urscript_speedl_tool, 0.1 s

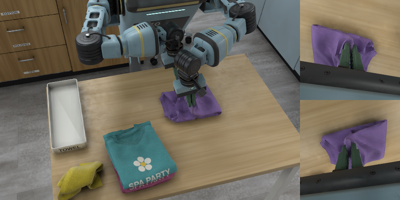R 130 947 967, 19 97 -13, 95 -16 25, 8. L 167 945 822, 16 99 -1, -96 15 -24, 4. Base. Camera 1828, 1 75 66, 100 -1 0

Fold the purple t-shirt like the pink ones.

speedl(in_tool([0.015, -0.062, 0.068, -0.23, -0.02, 0.00]), a=5) # right
rq_move(237) # right
speedl(in_tool([-0.008, 0.066, 0.063, 0.23, 0.04, 0.00]), a=5) # left
rq_move(253) # left
set_base([0.000, 0.000, 0.00])
